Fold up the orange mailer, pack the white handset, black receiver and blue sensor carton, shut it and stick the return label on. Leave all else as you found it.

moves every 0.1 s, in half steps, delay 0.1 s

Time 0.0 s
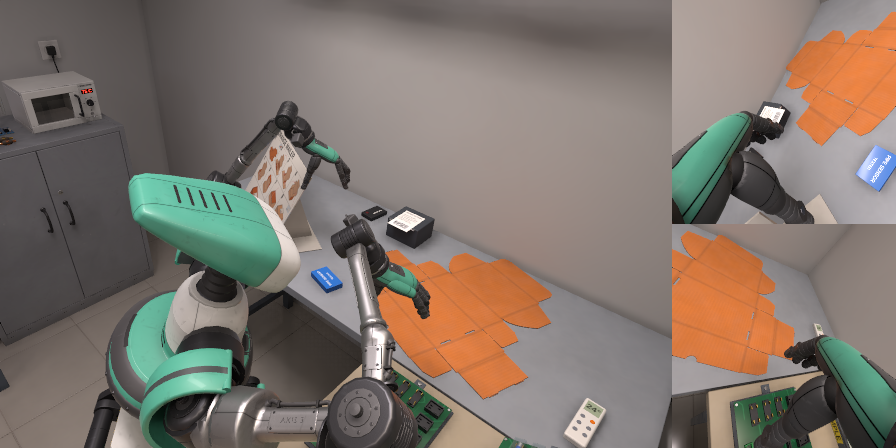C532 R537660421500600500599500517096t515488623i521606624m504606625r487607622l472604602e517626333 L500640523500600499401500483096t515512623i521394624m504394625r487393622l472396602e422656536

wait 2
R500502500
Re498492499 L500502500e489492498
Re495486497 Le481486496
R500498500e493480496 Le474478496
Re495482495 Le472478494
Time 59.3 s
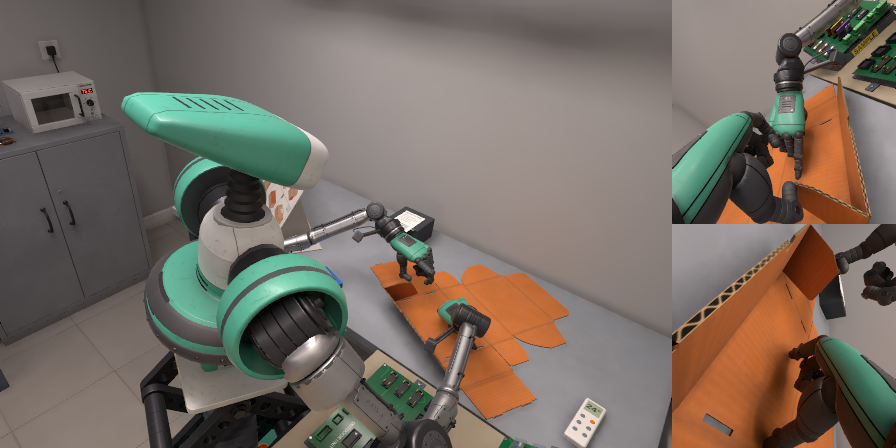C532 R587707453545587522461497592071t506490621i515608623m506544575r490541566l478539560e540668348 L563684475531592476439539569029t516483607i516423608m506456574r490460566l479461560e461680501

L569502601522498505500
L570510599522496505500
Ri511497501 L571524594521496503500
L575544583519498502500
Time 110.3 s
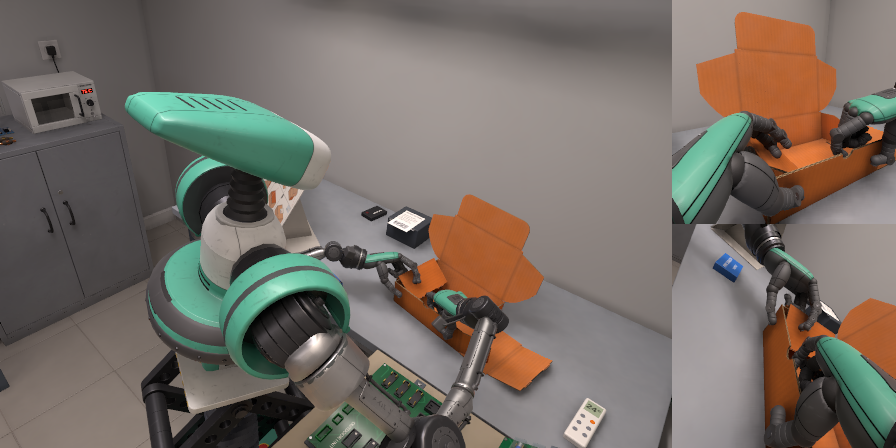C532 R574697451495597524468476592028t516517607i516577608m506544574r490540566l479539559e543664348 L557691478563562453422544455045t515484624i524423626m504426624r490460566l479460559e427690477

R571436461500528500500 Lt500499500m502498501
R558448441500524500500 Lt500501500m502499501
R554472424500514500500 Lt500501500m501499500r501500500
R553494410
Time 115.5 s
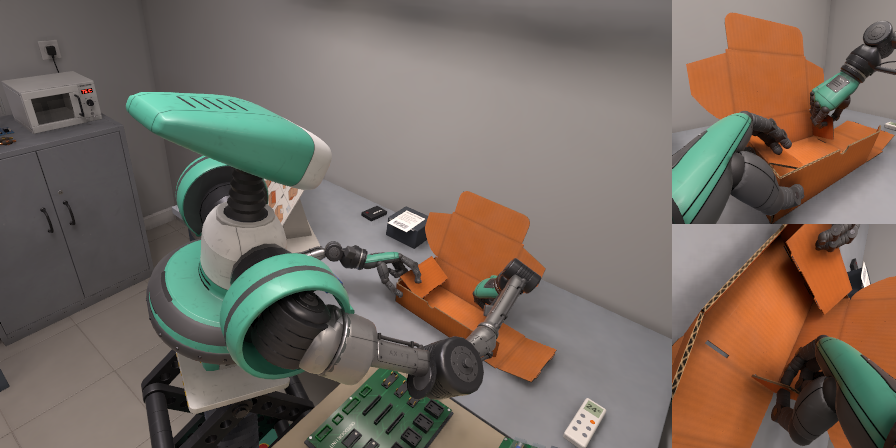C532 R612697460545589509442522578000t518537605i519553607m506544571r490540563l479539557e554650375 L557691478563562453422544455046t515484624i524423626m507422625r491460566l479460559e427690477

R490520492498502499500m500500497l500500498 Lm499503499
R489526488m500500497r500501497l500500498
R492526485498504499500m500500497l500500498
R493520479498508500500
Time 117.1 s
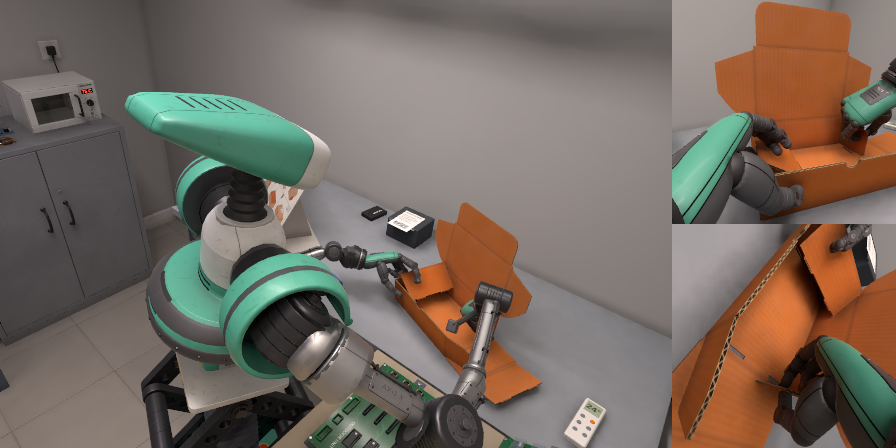C532 R600700442546588493470523593000t515536606i519552606m507546563r490542556l478542551e549657351 L557691478563562453422544455046t515484625i524423626m506424625r490460566l479460559e427690477

hold
Lm500501499
Lt500499500r500499501
R499510496t505516491i502488494m500499500r499501500 L502500500500498498500t500501500i500497500m500498499
R498512499 L500496502502502491500t500502500m499496500
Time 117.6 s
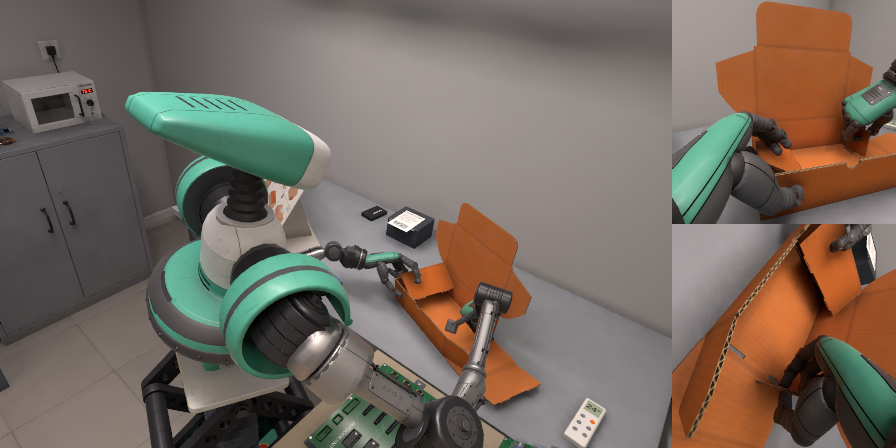C532 R599700441546588493471523593000t515536606i519552606m507546563r490542556l478542551e549657350 L557691478562562453422544456046t515484625i524423626m506423625r490460566l479460559e427690477

R498512500 L501494504504504483500t500503500
R497514503 L502492508505506478500m499497500
R497516503 L504492507505506476500t500501500
R497518505 L503490505505508476500
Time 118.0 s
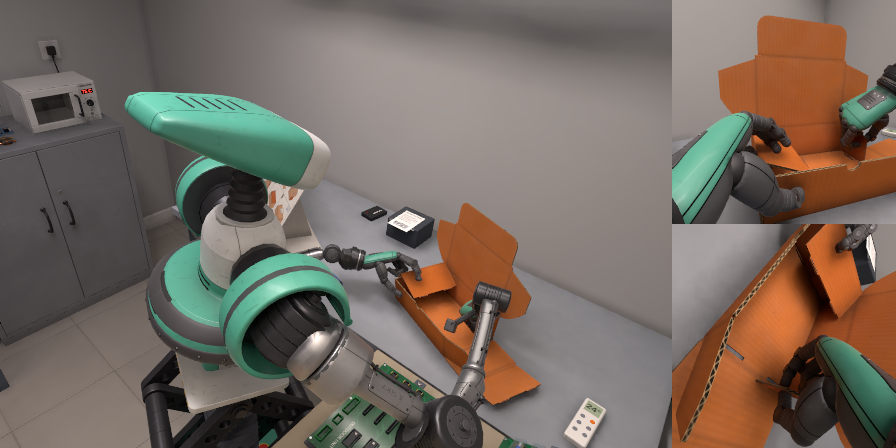C532 R599700442546588493471523593000t516536606i520552606m507545563r489543556l478542551e549657351 L557690479567557453426553458053t515487625i524420626m506420625r490459566l479460559e425688484

R497520503 L505488503505508476500r500501500
L505492505505506478500t500498500m501500500e519408662
L503496512504504481500t501497500e531404641
L501500512503502487500e523436583
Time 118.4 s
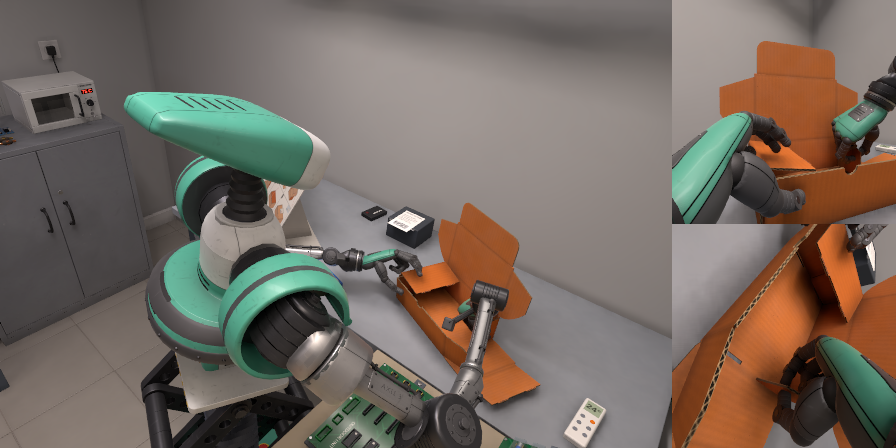C532 R598700443546588493471523593000t516536606i520551606m507545563r489543556l478542551e549657352 L558688479573548451434566464055t515489625i524420626m506419625r490460566l479460559e425677508

L501498504t500496500e511474528
R501518496 Lt499496499m500501500e503496505
L502498500
Rt505516491i502490495
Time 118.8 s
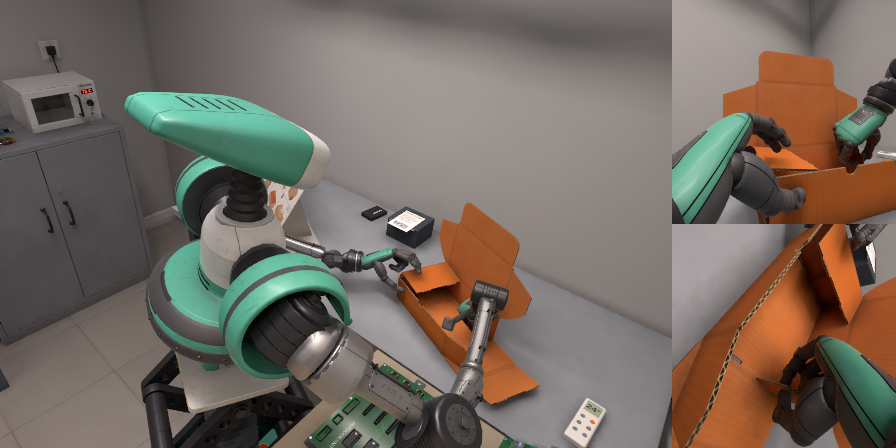C532 R598700443546588493471523593000t516536606i520551606m507545562r489543556l478542551e549657352 L558687481576544452437570466053t516488625i524420626m506419625r490460567l479460559e428669519

hold
hold
L507500494510506508500t499498500
L512500491520512516500
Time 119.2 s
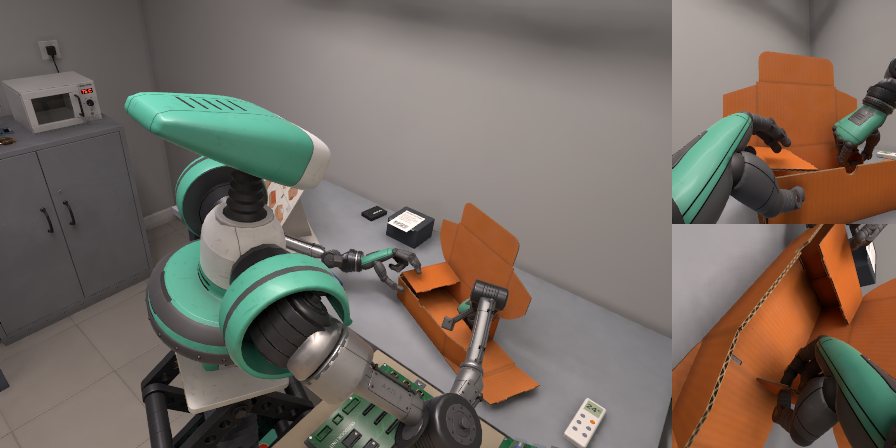C532 R598700444546588493471523593000t516536605i519551606m507545562r489543556l478542551e549657352 L557687481576544451437570466052t515486624i524420626m506420625r490460567l479460559e428669519

R501518496 L513500487525518519500
L513502487525518519500t500499501e509530469
L513502487527518520500e515532468
L513504487525514521500r500499500
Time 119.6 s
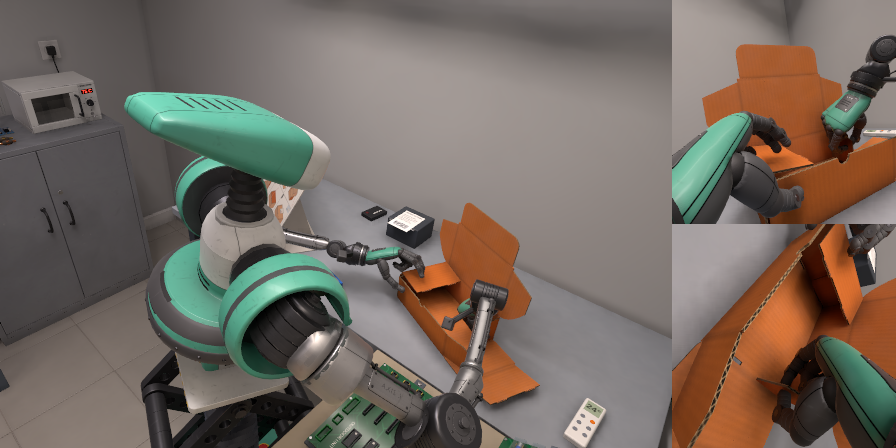C532 R598700444546588493471523593000t516536605i519551606m507545562r489543556l478542551e549657352 L559688479565559452427566483051t515486624i524420626m506420625r490460566l479460559e430671517

R503514495 L512508489518510523500
R505512497 L511512493507504521500
R508508498 L505510497504502516500
R510506500 L502506500499500506500t500500499
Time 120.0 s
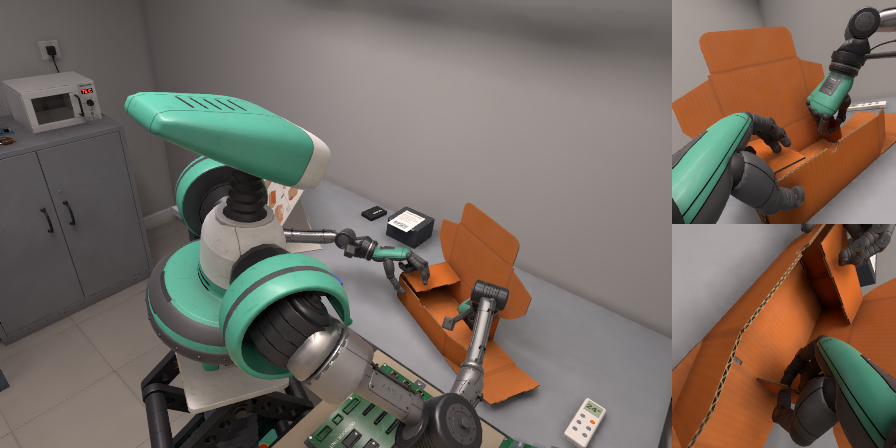C532 R598700444546589493471523593000t516536605i519551606m507545562r489543556l478542551e549657352 L560689477552573456417556496051t515486625i524420626m506420625r490459565l479460559e434676512

R510504500 L499504506496492499500r500501501
L496504511490484494500
R503506497 L494504512490482492500t499501500r500501501
L493504512488482491500
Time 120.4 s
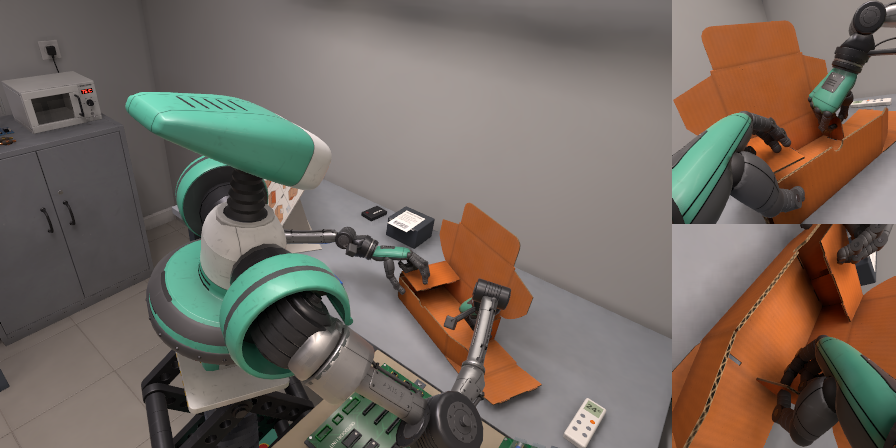C532 R599700444546589493471523593000t517536606i519551607m507545563r489543556l478542551e549657353 L560689478553573457417555492052t515486624i524420626m506419625r490459565l479460559e433677510

L493504514490480492500
L493506514490480494500r501501501
L493504514491480496500
Rt505517490i502490495 L495504514491482496500m500500501
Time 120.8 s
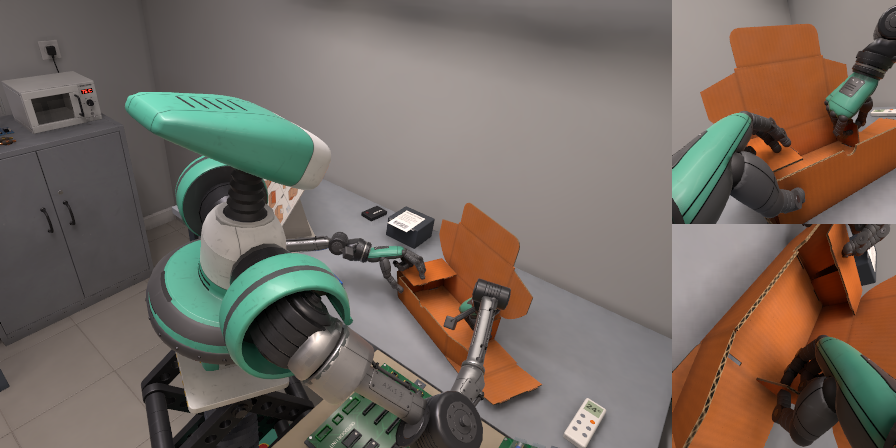C532 R599700444546589493471523593000t517536606i519551607m507545563r489543556l478542551e549657353 L559689481562568460422558478053t515488624i524420626m507419625r490460566l479460559e428682501

L496504509493486497500t500498501
Lt500499500r499500500
Lm499502500
L502502501
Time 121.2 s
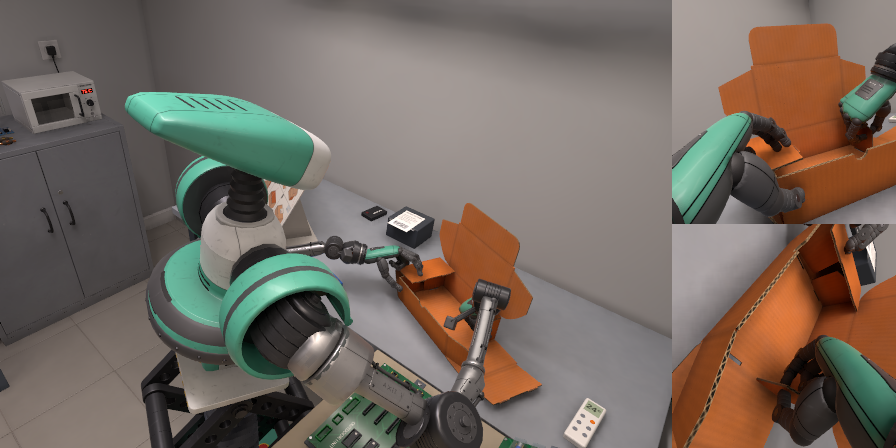C532 R599700444546589493471523593000t517536606i519552607m507545563r489543556l478542551e549657353 L558689483566565463425559469053t515487625i524420626m507418626r491460567l479460559e426685493

Lt500499500m499503499r500499499
L502508501500498502500m499504499
L504516499503492505500
L504524499504492499500
L504532501503498487500m498505500
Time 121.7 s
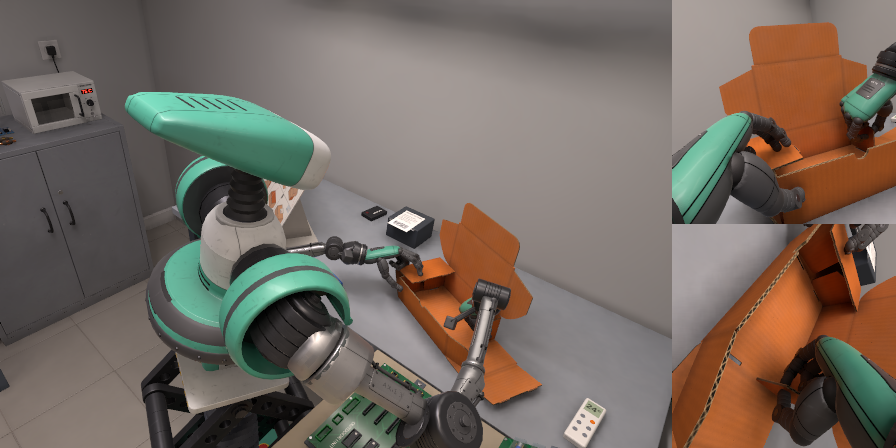C532 R599700444546589493471523593000t517536606i519552607m507545563r489543556l478542551e549657353 L558690483567565465426559468054t515487624i524420626m507417625r490460566l479460559e426686491

L505538505502504481500m497506500r500500501
L505540505500504484500
L506540501497502486500m499506499r500501502l500501501
L508540498495504489500m499507499r500502503
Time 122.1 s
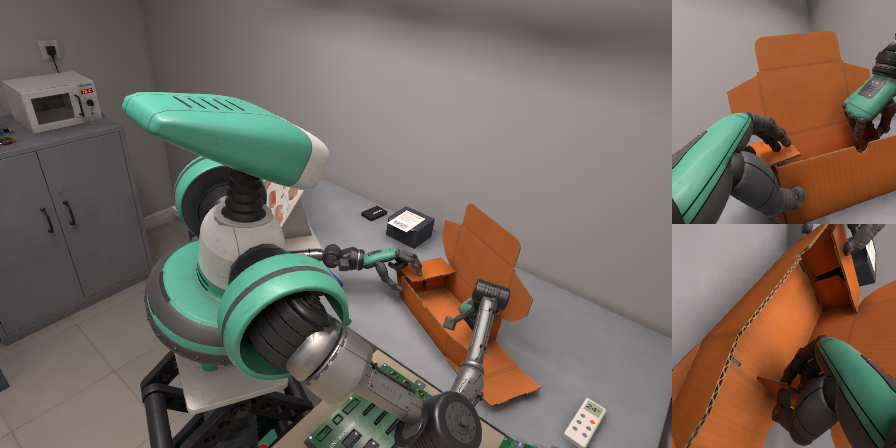C532 R599700444546588493471523593000t517537606i519552607m507545563r489543556l478542551e549657353 L559691484575558467434569470053t515486625i524420626m506417626r490458564l479460559e424684495

L507540496494504491500m500508499
hold
Lt500501500m500510498r500502502
hold
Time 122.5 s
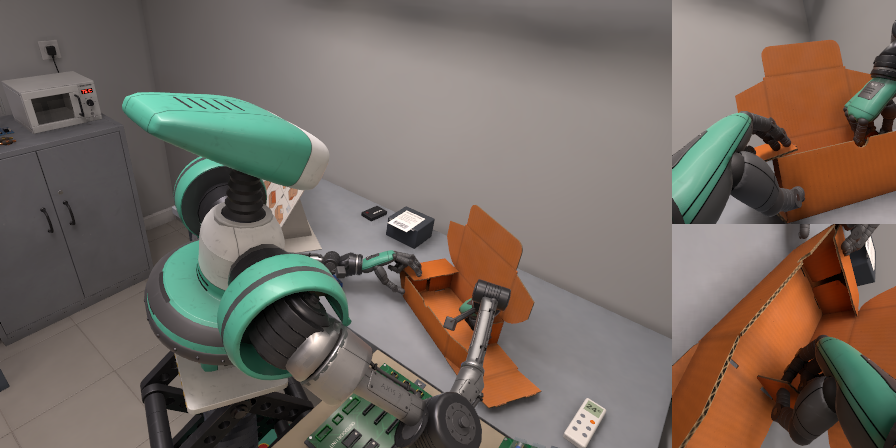C532 R599700443546589493471523593000t518537606i519552607m507545563r489543556l478542551e549657352 L559692484579552468440575472054t515486625i524420626m506415626r490459566l479461560e424681501

Lm500512498
Rt503512492i502492495 Lm500513497r501502501
Rt501504498i500497499 Lm500514497
Rt500499500i500501500 Lm500514497
Rt500499500 Lm500514497r501502500
Rt500498500i500502500 Lm499515497
Rt500497501i499503500 Lm499515497
Rt500494500i499508500m500500502r500499501l500499501 Lm499515497
